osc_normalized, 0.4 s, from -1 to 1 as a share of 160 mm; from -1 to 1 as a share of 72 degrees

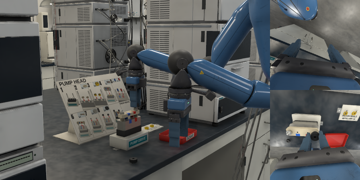R 570 -139 174, 0 0 -100, -6 -100 0, 29. L 264 287 182, 0 0 -100, 0 100 0, 94. Base. Camera 16 1274 506, 36 -92 -18, -93 -37 0

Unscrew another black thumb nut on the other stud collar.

[0.000, 0.000, 0.000, 0.000, 0.000, -0.103, 0.07, 0.000, 0.000, 0.000, 0.000, 0.000, 0.000, -1.00, 0.000, 0.000, 0.000]
